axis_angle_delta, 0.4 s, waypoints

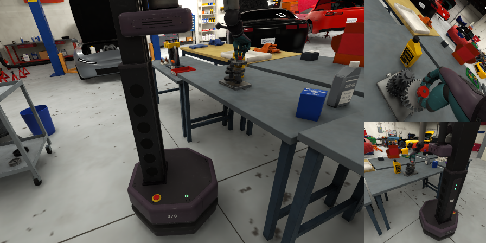R 436 268 846, 1 0 -100, 71 70 1, 27, tips 15 24 125, 24 65 126, 6 66 126, -10 40 66, -21 39 59. Base. Camera 104 -876 1059, -2 88 -47, 100 -2 -7

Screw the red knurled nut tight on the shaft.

position: 0.0 -0.1 0.0; rotation: -0.03 0.05 -1.00 3.1; gripper: 0.7; thumb: 0.5 4.3 -1.9; index: -0.3 -2.2 -0.9; middle: -0.1 -2.0 -1.0; ring: 0.0 0.0 -0.4; little: 0.1 0.0 -0.3
base: 0.0 0.0 0.0
